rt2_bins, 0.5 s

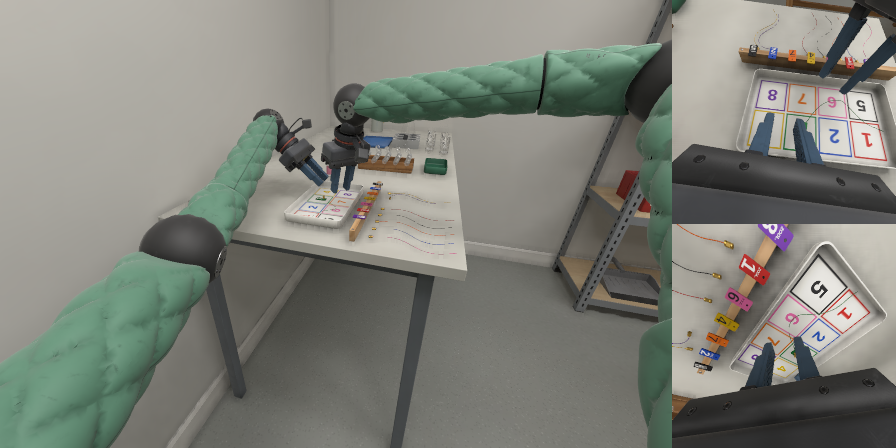R 826 -319 66, 23 4 -97, -19 98 0, 28. L 931 -302 55, -43 -58 -69, -73 67 -10, 28. Camera 147 -39 343, 82 -32 -47, -37 -93 0

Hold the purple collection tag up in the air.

0 109 138 124 120 172 168 190 128 126 133 122 131 143 190
